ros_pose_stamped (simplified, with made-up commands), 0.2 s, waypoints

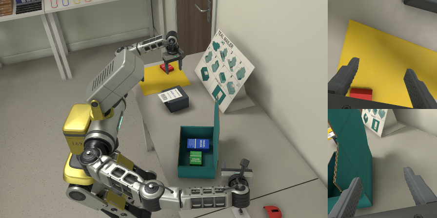R 592 -173 179, -1 93 -37, 100 1 0, 66. L 298 552 102, 0 -1 -100, -86 -50 0, 72. Base. Camera 460 -965 1187, -11 73 -67, 99 10 -6
right_pose: {position: {x: 0.5923, y: -0.1734, z: 0.1790}, orientation: {x: -0.581, y: -0.591, z: -0.393, w: 0.398}}
right_gripper: {position: 0.0658}
left_pose: {position: {x: 0.2983, y: 0.5518, z: 0.1015}, orientation: {x: 0.867, y: -0.498, z: 0.002, w: 0.002}}
left_gripper: {position: 0.0717}
base: {forward: 0.0000, left: 0.0000, turn_left: 0.000}

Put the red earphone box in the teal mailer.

right_pose: {position: {x: 0.5926, y: -0.1731, z: 0.1788}, orientation: {x: -0.581, y: -0.591, z: -0.393, w: 0.398}}
left_pose: {position: {x: 0.2819, y: 0.6020, z: 0.0985}, orientation: {x: 0.880, y: -0.476, z: -0.001, w: -0.001}}
base: {forward: -0.0001, left: 0.0000, turn_left: 0.000}
